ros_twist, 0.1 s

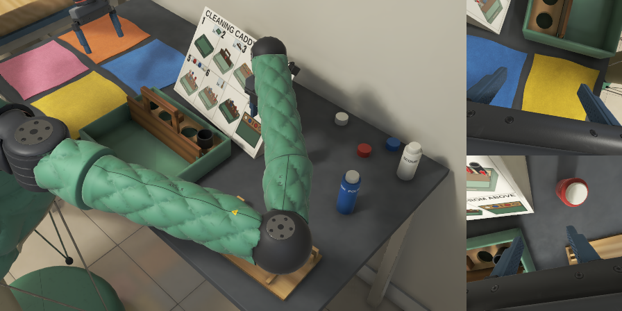R 562 -531 983, 0 0 -100, -24 -97 0, 67. L 584 37 1025, -9 -39 -92, -98 22 0, 110. Base. Camera -372 -985 1929, 59 35 -72, 51 -86 0

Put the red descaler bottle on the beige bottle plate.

right_twist: {linear: {x: 0.067, y: -0.177, z: -0.022}, angular: {x: 0.00, y: 0.00, z: 0.00}}
right_gripper: {position: 0.067}
left_twist: {linear: {x: 0.000, y: 0.000, z: 0.000}, angular: {x: 0.00, y: 0.00, z: 0.00}}
left_gripper: {position: 0.110}
cmd_vel: {linear: {x: 0.000, y: 0.000}, angular: {z: 0.00}}
